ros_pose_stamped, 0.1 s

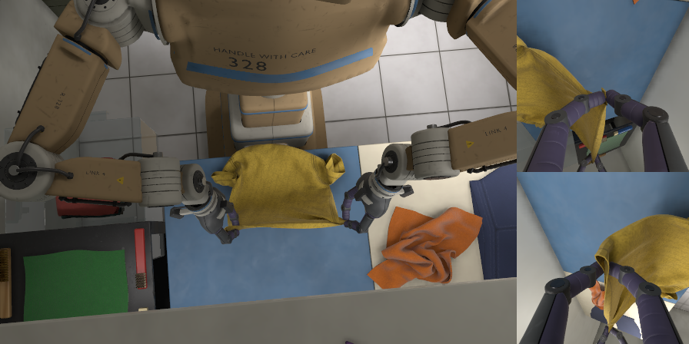R 399 -121 1019, 38 32 -87, -92 12 -36, 0, tips 0 -5 147, 0 10 148. L 396 130 1018, 39 -31 -87, 92 14 36, 0, tips 0 10 145, 0 -4 143. Base. Camera 395 -70 1972, -12 1 -99, 8 100 0
right_pose: {position: {x: 0.3992, y: -0.1215, z: 1.0186}, orientation: {x: -0.665, y: 0.701, z: -0.015, w: 0.256}}
right_gripper: {position: 0.0000}
right_thumb: {thumb_x: 0.0000, thumb_y: -0.0052, thumb_z: 0.1469}
right_index: {index_x: 0.0000, index_y: 0.0100, index_z: 0.1481}
left_pose: {position: {x: 0.3965, y: 0.1305, z: 1.0181}, orientation: {x: 0.654, y: 0.711, z: 0.017, w: 0.257}}
left_gripper: {position: 0.0000}
left_thumb: {thumb_x: 0.0000, thumb_y: 0.0098, thumb_z: 0.1453}
left_index: {index_x: 0.0000, index_y: -0.0041, index_z: 0.1434}
base: {forward: 0.0000, left: 0.0000, turn_left: 0.000}

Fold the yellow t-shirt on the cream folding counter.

right_pose: {position: {x: 0.4191, y: -0.1222, z: 1.0002}, orientation: {x: -0.658, y: 0.703, z: -0.027, w: 0.270}}
right_thumb: {thumb_x: 0.0000, thumb_y: 0.0283, thumb_z: 0.1232}
right_index: {index_x: 0.0000, index_y: -0.0381, index_z: 0.1104}
left_pose: {position: {x: 0.4163, y: 0.1299, z: 1.0008}, orientation: {x: 0.651, y: 0.708, z: 0.035, w: 0.271}}
left_thumb: {thumb_x: 0.0000, thumb_y: -0.0193, thumb_z: 0.1263}
left_index: {index_x: 0.0000, index_y: 0.0319, index_z: 0.1164}
base: {forward: 0.0002, left: 0.0001, turn_left: 0.000}
